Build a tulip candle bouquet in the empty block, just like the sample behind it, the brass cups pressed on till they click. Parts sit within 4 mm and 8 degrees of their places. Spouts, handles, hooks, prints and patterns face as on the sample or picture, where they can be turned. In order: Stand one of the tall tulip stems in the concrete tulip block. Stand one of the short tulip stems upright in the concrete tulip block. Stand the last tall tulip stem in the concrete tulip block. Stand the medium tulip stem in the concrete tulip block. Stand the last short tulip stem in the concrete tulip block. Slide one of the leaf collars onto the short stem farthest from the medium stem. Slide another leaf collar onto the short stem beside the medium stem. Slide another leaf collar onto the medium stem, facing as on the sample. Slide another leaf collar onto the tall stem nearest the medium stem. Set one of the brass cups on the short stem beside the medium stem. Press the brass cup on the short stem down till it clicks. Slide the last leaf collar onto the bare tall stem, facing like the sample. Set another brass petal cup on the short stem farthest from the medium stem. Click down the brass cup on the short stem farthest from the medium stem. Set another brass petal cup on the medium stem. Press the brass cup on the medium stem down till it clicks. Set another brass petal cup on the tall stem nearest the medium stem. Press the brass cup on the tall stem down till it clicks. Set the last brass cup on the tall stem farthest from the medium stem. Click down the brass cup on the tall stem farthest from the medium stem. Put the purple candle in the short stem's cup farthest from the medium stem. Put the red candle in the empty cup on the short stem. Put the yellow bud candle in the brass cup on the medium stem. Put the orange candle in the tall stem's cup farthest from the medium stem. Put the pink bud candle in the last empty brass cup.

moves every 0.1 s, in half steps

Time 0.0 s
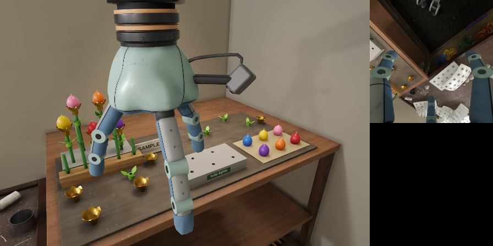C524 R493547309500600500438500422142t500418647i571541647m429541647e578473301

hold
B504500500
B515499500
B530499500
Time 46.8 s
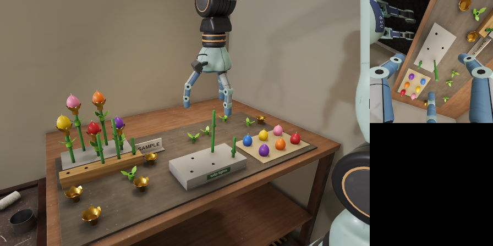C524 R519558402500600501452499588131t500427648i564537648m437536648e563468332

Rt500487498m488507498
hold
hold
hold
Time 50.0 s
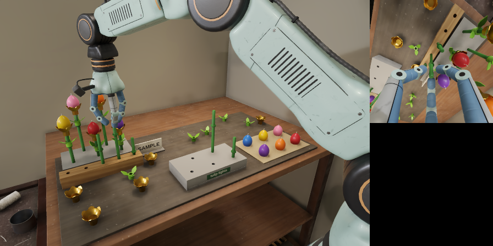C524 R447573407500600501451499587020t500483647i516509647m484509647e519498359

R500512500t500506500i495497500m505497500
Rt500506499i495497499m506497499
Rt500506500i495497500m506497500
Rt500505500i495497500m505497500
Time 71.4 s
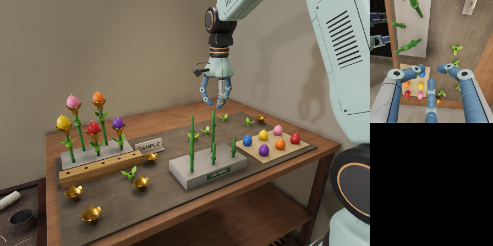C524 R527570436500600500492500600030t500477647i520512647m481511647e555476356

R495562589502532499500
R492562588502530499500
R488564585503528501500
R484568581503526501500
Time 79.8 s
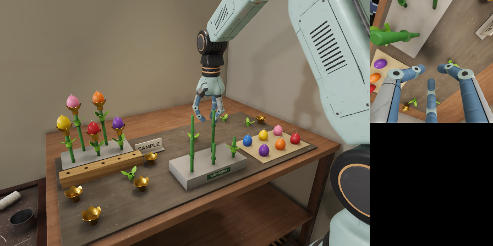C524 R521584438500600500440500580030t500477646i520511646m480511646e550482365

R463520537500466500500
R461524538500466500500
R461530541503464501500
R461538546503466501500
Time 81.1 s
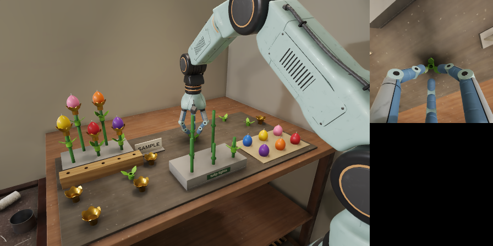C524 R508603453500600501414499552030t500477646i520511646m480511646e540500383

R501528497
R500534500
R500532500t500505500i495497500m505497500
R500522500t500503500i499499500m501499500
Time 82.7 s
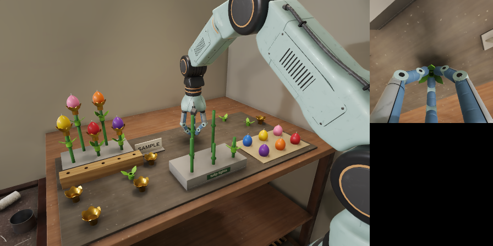C524 R508602452500600501414499552011t500486646i512507646m489507646e541499381

R499414464499498498500m513492492
R499416451499496498500
R500422439500494500500
R502428431498494501500
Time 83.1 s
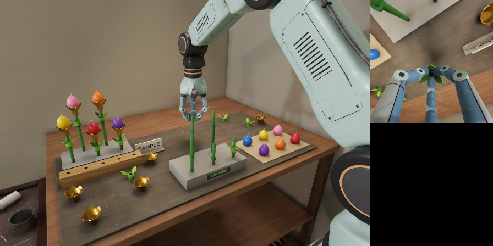C524 R508584442500600501413499549011t500486646i512507646m489506646e544487370

R507432427497492499500
R511438422499492498500
R516444419499492498500i487491492
R522448416498490501500
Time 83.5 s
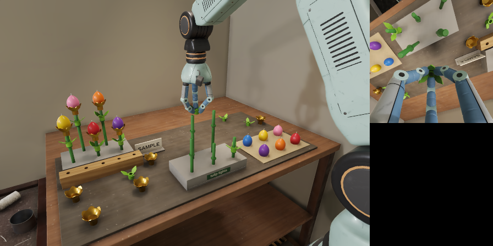C524 R510570425500600502410500544011t500486646i512507646m489506646e550476354

R528454415498490501500
R532464415497492499500
R537486415497492499500
R540514422499492498500
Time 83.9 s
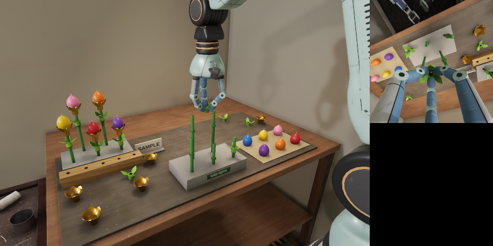C524 R517563406500600501408499538011t500486646i512506646m489506645e560469337

R529542448
R516558476
R505554493
R500538500
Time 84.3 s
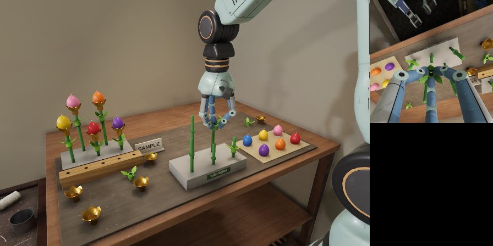C524 R521573398500600501407500536011t500486646i512506646m489506645e562468334

R500518500
hold
R500500500
hold
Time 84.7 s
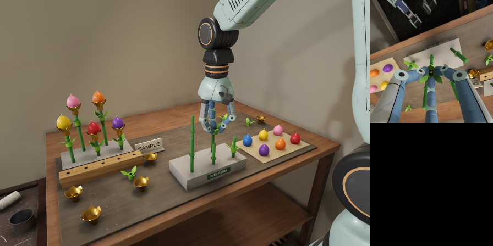C524 R521576398500600501407500536011t500486646i512506646m489506645e561469335

R500504500
R498516501
R499530503
R501534502
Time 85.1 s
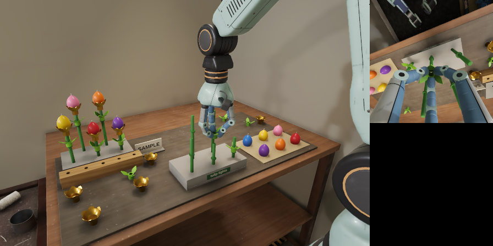C524 R521580399500600501407500536011t500486646i512506646m489506645e560469337

R500532500
R499528498
R500526500
R500534500
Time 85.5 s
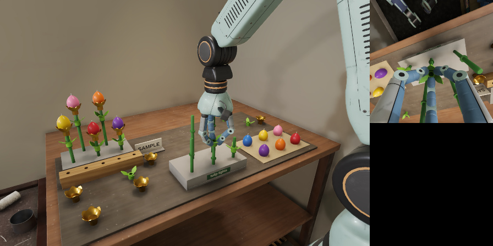C524 R521586399500600501407500536011t500486646i512506646m489506645e558470340

R500546500
R500550500
R500544500t500512493
R500524500
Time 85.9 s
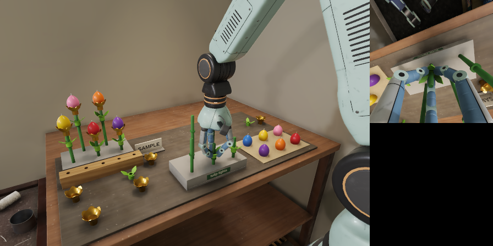C524 R521596399501600501407500536011t500486646i512506646m489506646e554473345

hold
R500500500
hold
Rt500509496i490493495m510494495
R500498500t500503499i497498499m503498499
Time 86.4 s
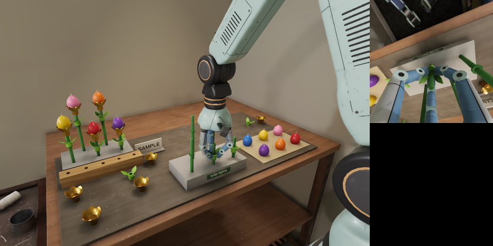C524 R521597399500600501407500536011t500486645i512506646m489506646e553473346

Rt500499500i501500500m499501500
Rt500497500i502501500m497502500
R500496500t500495499i504502499m496502499
R500478500t500493500i506504500m494504500
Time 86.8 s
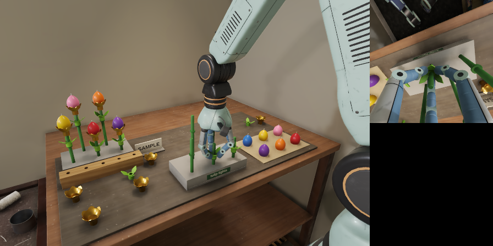C524 R521596399500600501407500536017t500483646i514508646m486508646e554473346

R499456498t500495501
R499432494500496500500
R495416487498490501500m498501501
R488420477498478501500
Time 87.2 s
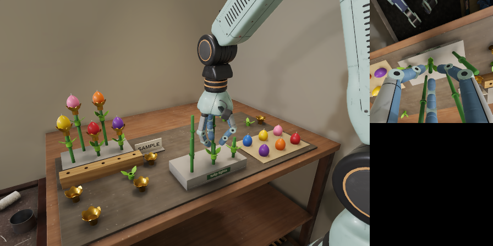C524 R521585398500600501406500534028t500478646i519511646m481511646e559469337

R482436471500470500500
R477456474499466498500t500504498i495497498m505497498
R477474478499464498500t500501500i499500500m501499500
R477486483500464500500t500505498i494497497m506496497
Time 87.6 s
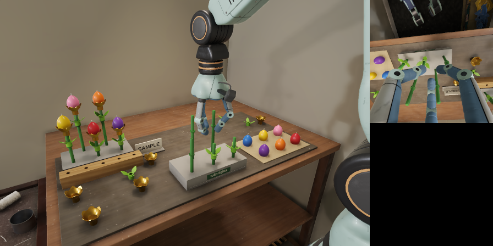C524 R516572392500600501400500509024t500480646i517510645m483510646e563468331

R476490485498464501500t500508497i490494495m511494495
R476494488498464501500t500499501i501501501m500500501
R475496491500464500500m496503502
R473498492500464500500
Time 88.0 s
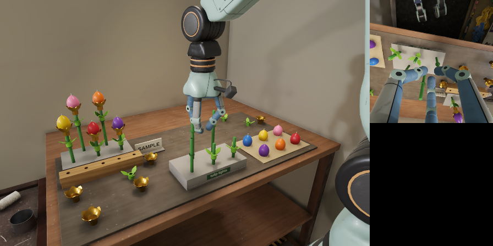C524 R511570389500600501402500481019t500481646i515509645m486508645e563468331

R472498494500464500500
R473500496500464500500m498501501
R473502496500464500500
R474504498500464500500
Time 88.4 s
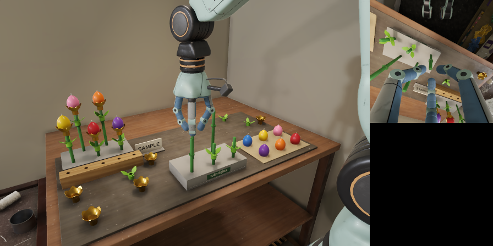C524 R505570388500600501411501455026t500479647i518511646m482511647e560468333

R474504498500466500500
R472504499500466500500
R470506500500464500500
R471506501498464501500
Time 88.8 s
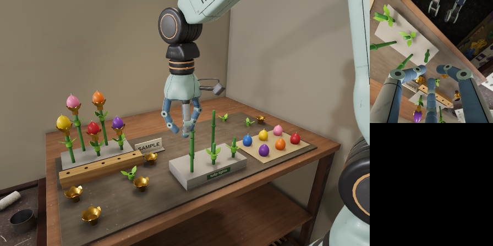C524 R499571387501600501426501432026t500479647i518511646m482511647e557470336

R471506501498464501500
R471508501500464500500
R472510503500464500500
R471510504500464500500
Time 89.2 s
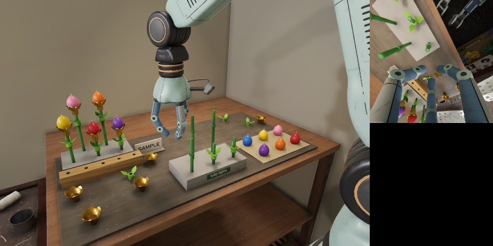C524 R492573388501600500447501415026t500479647i518511646m482511647e552471339

R471510504500466500500
R470512502501466502500
R469512505501464502500
R469510505500464500500
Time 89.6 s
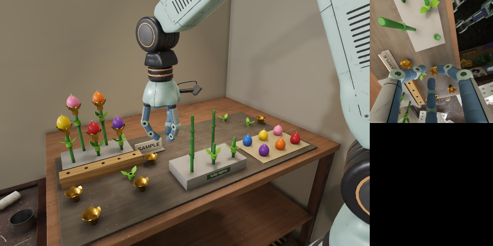C524 R486575389500600501472501404026t500479647i518511646m482511647e548473342

R467512506500464500500
R467514506500464500500
R468514508500464500500
R465514507500464500500
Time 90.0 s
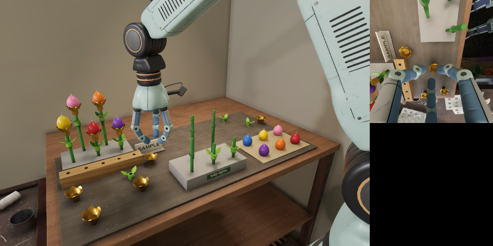C524 R478578390501600501500501400026t500479647i518511646m482511647e542477345

R465516507501466502500
R463520508501466502500
R463520508500464500500
R462524509500464500500
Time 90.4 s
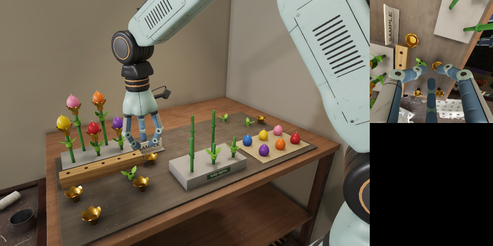C524 R471581392500600501523501403026t500479647i518511646m482511647e535481349

R460528510498464501500
R455538510498464501500
R455548510501466502500
R465562507501476502500
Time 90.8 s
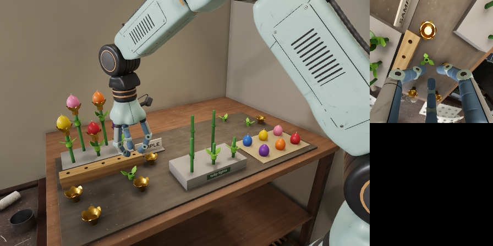C524 R461590394500600500552500414026t500479647i518511646m482511647e526488353

R480566504501486502500
R490556503
R498540501
R500520500
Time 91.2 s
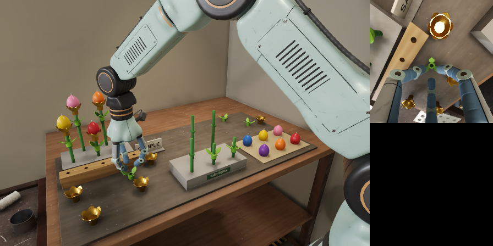C524 R458601395500600501557501418026t500479647i518511646m482511647e521494356

R502506499500500500500
hold
hold
R498512501
R498526501
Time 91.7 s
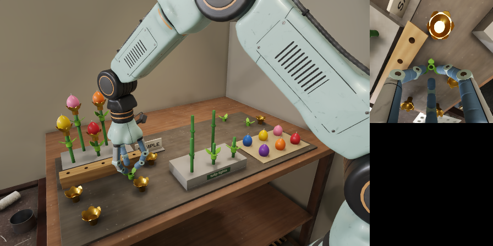C524 R458604395500600501557501418026t500479647i518511646m482511647e520494356

R500532500
R502532499t500505500i496498500m505497500
R500522500
R500510500t500505500i496497500m505497500
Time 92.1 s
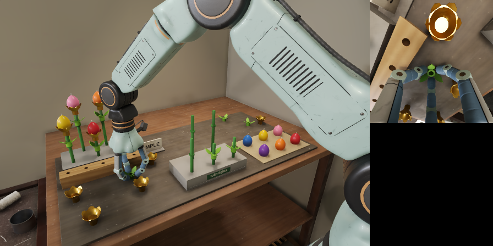C524 R458610395500600501557501418020t500483647i516509646m485509647e518497358

Rt500505500i496497500m505497500
Ri496497500
Rt500505497i495497497m506496496
Rt500509495i489494493m512493492
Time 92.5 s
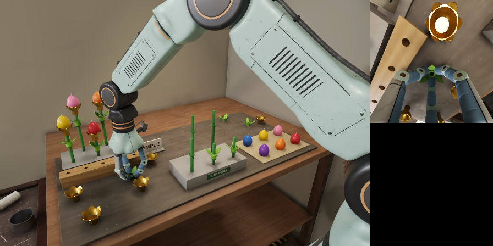C524 R458610395500600501557501418013t500486647i513508647m488507647e518497358

Rt500512493i485491490m516491489
hold
R500496500m515492491
R503478501500502500500
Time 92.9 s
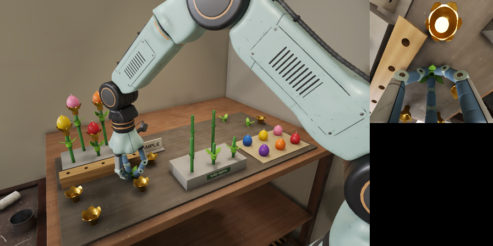C524 R458610395500600501557501418011t500487646i513507646m489506646e518497358

R504454500500506500500
R513440500500516500500
R521436498500528500500
R526446498500534500500
